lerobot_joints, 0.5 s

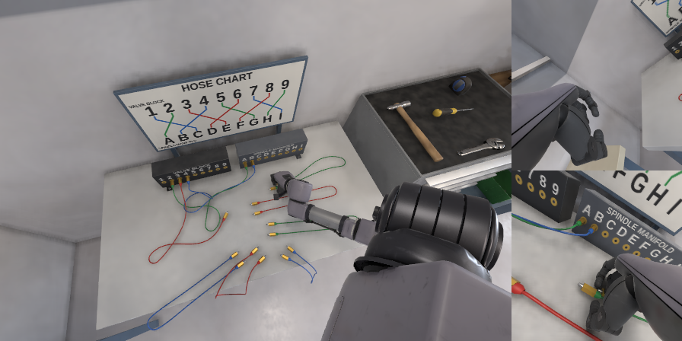R joints -25 18 90 -16 -38 67, 316 -433 -3, 8 9 -99, 73 -68 0, 12, tips 15 27 108, 23 66 109, 5 44 74, -11 40 66, -27 37 59. L joints -25 15 140 0 -50 0, 406 311 296, 48 15 -86, -87 21 -45, 12, tips 16 -28 108, 23 -66 109, 5 -43 74, -11 -40 66, -27 -38 59. Torso joints 601. Base. Head -58 62. Camera 194 -55 896, 25 -40 -88, -85 -52 0
{"right_j1.pos": -24.7, "right_j2.pos": 17.9, "right_j3.pos": 89.9, "right_j4.pos": -15.9, "right_j5.pos": -37.6, "right_j6.pos": 67.5, "right_grip.pos": 13, "right_thumb_x.pos": 15.5, "right_thumb_y.pos": 27.3, "right_thumb_z.pos": 108.2, "right_index_x.pos": 22.6, "right_index_y.pos": 65.6, "right_index_z.pos": 109.4, "right_middle_x.pos": 5.0, "right_middle_y.pos": 43.9, "right_middle_z.pos": 74.3, "right_ring_x.pos": -11.3, "right_ring_y.pos": 40.2, "right_ring_z.pos": 66.4, "right_little_x.pos": -27.0, "right_little_y.pos": 37.4, "right_little_z.pos": 59.3, "left_j1.pos": -25.1, "left_j2.pos": 15.4, "left_j3.pos": 140.0, "left_j4.pos": 0.2, "left_j5.pos": -49.8, "left_j6.pos": 0.2, "left_grip.pos": 12, "left_thumb_x.pos": 15.8, "left_thumb_y.pos": -27.7, "left_thumb_z.pos": 107.9, "left_index_x.pos": 22.6, "left_index_y.pos": -65.8, "left_index_z.pos": 109.3, "left_middle_x.pos": 5.0, "left_middle_y.pos": -43.2, "left_middle_z.pos": 73.9, "left_ring_x.pos": -11.3, "left_ring_y.pos": -39.8, "left_ring_z.pos": 65.9, "left_little_x.pos": -27.1, "left_little_y.pos": -37.7, "left_little_z.pos": 59.2, "t1.pos": 601.4, "forward.pos": 0.0, "left.pos": 0.0, "turn_left.pos": 0.0, "pan.pos": -58.3, "tilt.pos": 62.1}

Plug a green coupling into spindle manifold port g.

{"right_j1.pos": -26.8, "right_j2.pos": 19.8, "right_j3.pos": 90.4, "right_j4.pos": -15.4, "right_j5.pos": -36.4, "right_j6.pos": 69.3, "right_grip.pos": 13, "right_thumb_x.pos": 15.6, "right_thumb_y.pos": 27.7, "right_thumb_z.pos": 108.5, "right_index_x.pos": 22.5, "right_index_y.pos": 65.7, "right_index_z.pos": 109.1, "right_middle_x.pos": 5.0, "right_middle_y.pos": 43.9, "right_middle_z.pos": 74.3, "right_ring_x.pos": -11.3, "right_ring_y.pos": 40.2, "right_ring_z.pos": 66.5, "right_little_x.pos": -26.9, "right_little_y.pos": 37.5, "right_little_z.pos": 59.2, "left_j1.pos": -25.1, "left_j2.pos": 15.5, "left_j3.pos": 140.0, "left_j4.pos": 0.2, "left_j5.pos": -49.8, "left_j6.pos": 0.3, "left_grip.pos": 12, "left_thumb_x.pos": 15.8, "left_thumb_y.pos": -27.5, "left_thumb_z.pos": 107.9, "left_index_x.pos": 23.2, "left_index_y.pos": -65.8, "left_index_z.pos": 109.3, "left_middle_x.pos": 5.0, "left_middle_y.pos": -43.2, "left_middle_z.pos": 73.7, "left_ring_x.pos": -11.4, "left_ring_y.pos": -39.7, "left_ring_z.pos": 65.8, "left_little_x.pos": -27.4, "left_little_y.pos": -37.9, "left_little_z.pos": 59.0, "t1.pos": 601.5, "forward.pos": 0.0, "left.pos": 0.0, "turn_left.pos": 0.0, "pan.pos": -58.3, "tilt.pos": 62.1}
